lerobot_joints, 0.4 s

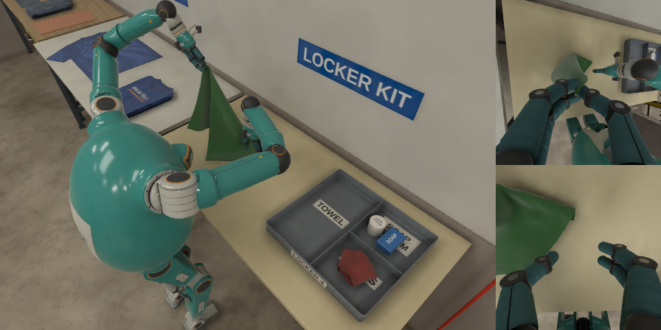R joints 86 28 -67 82 -101 92 -19, 479 -1 902, 0 0 -100, 0 -100 0, 58, tips 0 -38 145, 12 37 146, -12 37 146. L joints 95 88 -49 105 -65 88 -44, 447 255 1209, 29 -35 -89, -7 -94 34, 0, tips 0 6 145, 12 -5 147, -12 -3 147. Torso joints 477. Base. Camera -166 -784 1856, 43 55 -72, 76 -64 -3
{"right_j1.pos": 86.0, "right_j2.pos": 27.9, "right_j3.pos": -67.1, "right_j4.pos": 82.5, "right_j5.pos": -100.7, "right_j6.pos": 91.9, "right_j7.pos": -19.5, "right_grip.pos": 46, "right_thumb_x.pos": 0.0, "right_thumb_y.pos": -38.2, "right_thumb_z.pos": 145.3, "right_index_x.pos": 11.5, "right_index_y.pos": 37.0, "right_index_z.pos": 146.4, "right_middle_x.pos": -11.5, "right_middle_y.pos": 36.8, "right_middle_z.pos": 146.3, "left_j1.pos": 94.9, "left_j2.pos": 88.0, "left_j3.pos": -48.6, "left_j4.pos": 105.1, "left_j5.pos": -64.9, "left_j6.pos": 87.6, "left_j7.pos": -43.7, "left_grip.pos": 0, "left_thumb_x.pos": 0.0, "left_thumb_y.pos": 6.1, "left_thumb_z.pos": 145.0, "left_index_x.pos": 11.5, "left_index_y.pos": -4.6, "left_index_z.pos": 146.5, "left_middle_x.pos": -11.5, "left_middle_y.pos": -2.5, "left_middle_z.pos": 146.7, "t1.pos": 476.8, "forward.pos": 0.0, "left.pos": 0.0, "turn_left.pos": 0.0}

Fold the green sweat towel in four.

{"right_j1.pos": 85.9, "right_j2.pos": 27.9, "right_j3.pos": -67.1, "right_j4.pos": 82.7, "right_j5.pos": -100.8, "right_j6.pos": 91.7, "right_j7.pos": -19.3, "right_grip.pos": 47, "right_thumb_x.pos": 0.0, "right_thumb_y.pos": -38.1, "right_thumb_z.pos": 145.4, "right_index_x.pos": 11.5, "right_index_y.pos": 37.2, "right_index_z.pos": 146.4, "right_middle_x.pos": -11.5, "right_middle_y.pos": 37.2, "right_middle_z.pos": 146.3, "left_j1.pos": 94.7, "left_j2.pos": 88.2, "left_j3.pos": -48.6, "left_j4.pos": 105.2, "left_j5.pos": -64.9, "left_j6.pos": 87.5, "left_j7.pos": -43.8, "left_grip.pos": 0, "left_thumb_x.pos": 0.0, "left_thumb_y.pos": -20.5, "left_thumb_z.pos": 128.3, "left_index_x.pos": 11.5, "left_index_y.pos": 17.1, "left_index_z.pos": 134.2, "left_middle_x.pos": -11.5, "left_middle_y.pos": 19.3, "left_middle_z.pos": 134.1, "t1.pos": 476.9, "forward.pos": 0.1, "left.pos": 0.0, "turn_left.pos": 0.0}
